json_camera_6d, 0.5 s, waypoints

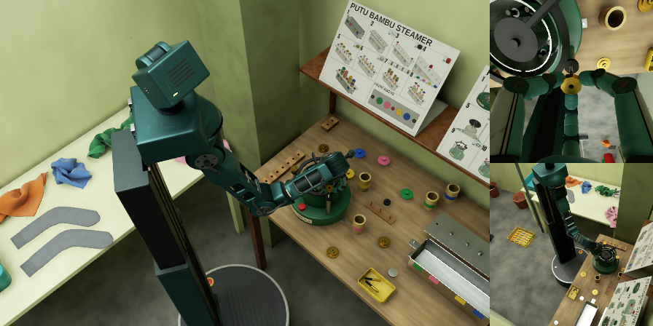R 297 87 1678, 11 60 79, 9 79 -61, 22, tips 0 -19 152, 17 10 151, -16 9 151. Base. Camera 1648, -11 -60 -79
{"arm": {"position": [0.297, 0.087, 1.678], "rotation": [0.990, -0.134, -0.030, 0.088, 0.788, -0.609], "gripper": 0.022, "thumb": [0.000, -0.019, 0.152], "index": [0.017, 0.010, 0.151], "middle": [-0.016, 0.009, 0.151]}, "base": [0.000, 0.000, 0.000]}

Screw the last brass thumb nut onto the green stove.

{"arm": {"position": [0.300, 0.103, 1.699], "rotation": [0.991, -0.134, -0.030, 0.088, 0.788, -0.609], "gripper": 0.006, "thumb": [0.000, -0.009, 0.147], "index": [0.007, 0.000, 0.145], "middle": [-0.007, 0.002, 0.146]}, "base": [0.000, 0.000, 0.001]}
